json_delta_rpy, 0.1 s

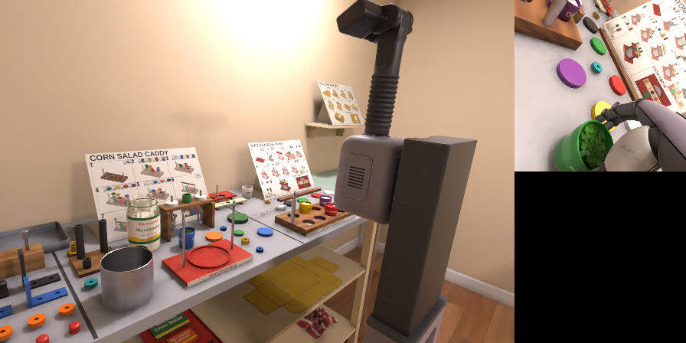R 359 -611 900, 0 0 -100, 86 51 0, 68, tips 13 -1 105, 20 80 105, 5 79 105, -8 34 55. Base. Camera -300 753 1317, 71 -67 -23, -68 -73 6

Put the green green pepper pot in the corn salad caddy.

{"arm": {"grip": 0.75, "thumb": {"thumb_x": 0.1, "thumb_y": 2.4, "thumb_z": 0.0}, "index": {"index_x": 0.0, "index_y": -2.6, "index_z": 0.0}, "middle": {"middle_x": 0.0, "middle_y": -2.6, "middle_z": 0.0}}}
